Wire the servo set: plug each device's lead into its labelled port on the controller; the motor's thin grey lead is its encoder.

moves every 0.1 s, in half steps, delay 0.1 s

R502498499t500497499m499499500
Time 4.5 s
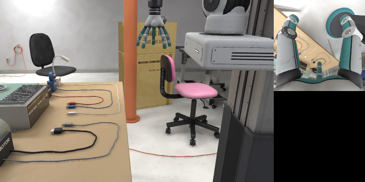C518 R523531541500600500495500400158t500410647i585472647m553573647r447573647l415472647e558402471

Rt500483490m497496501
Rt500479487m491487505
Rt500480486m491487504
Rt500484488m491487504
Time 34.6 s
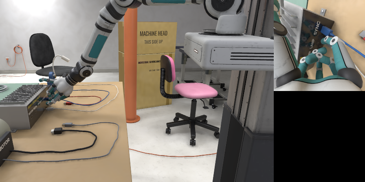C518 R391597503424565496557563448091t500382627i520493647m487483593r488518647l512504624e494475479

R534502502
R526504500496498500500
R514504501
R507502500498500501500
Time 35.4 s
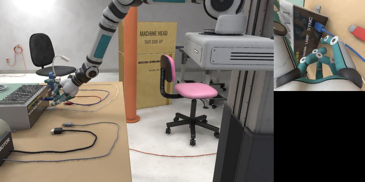C518 R396599504424564493557562446091t500382627i521493647m487483593r487517647l512504624e495474481

R516498500500506500500
R521496499500510500500
R523496500500510500500
R519498500500508500500
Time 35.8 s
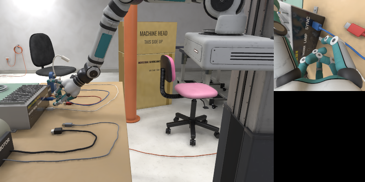C518 R400598504424565498554562443091t500382627i521493647m487483593r487517647l512504624e496471481

R513498499500506500500
hold
hold
hold
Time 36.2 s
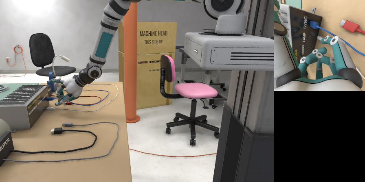C518 R402598504424565500552562441091t500382627i521493647m487483593r487517647l512504624e496470480

R503498501
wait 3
Rt500505506
Rt500520516
hold
Rt500522514
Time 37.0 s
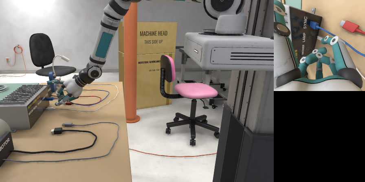C518 R402598504424565500552562441082t500396640i521493647m487483593r487517647l512504624e496470480

Rt500524511
Rt500526510
Rt500528508
Rt500529505
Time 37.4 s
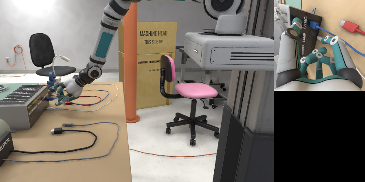C518 R402598504424565500552562441062t500425652i521493647m487483593r487517647l512504624e496470480

Rt500530502
Rt500530499
Rt500529496
Rt500523495
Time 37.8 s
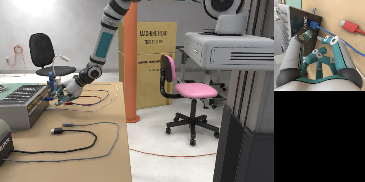C518 R402598504424565500552562441038t500462653i521493647m487483593r487517647l512504624e496470480

R500498500t500517494
R493504500t500510495
R483512499501500502500
R471522499
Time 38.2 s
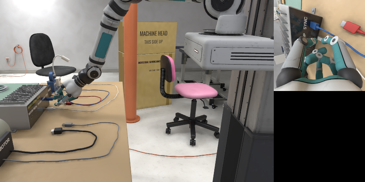C518 R400600504423564500552562441026t500479647i521493647m487483593r487517647l512504624e495472480

R465528500
R468526501
R475520501
R487512501
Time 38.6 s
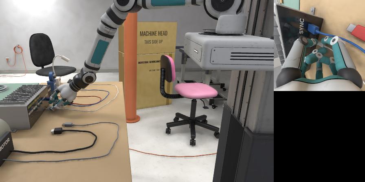C518 R393606504423564500552562441026t500480647i521493647m487483593r487517647l512504624e494482479

R494508501
hold
hold
hold
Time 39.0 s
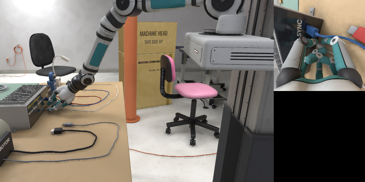C518 R392607505423564500552562441026t500480647i521493647m487483593r487517647l512504624e494484479

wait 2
Ri494502500r504495500
hold
Ri494502500r504495500
Ri494502500r504495500
Ri493502499r504494499
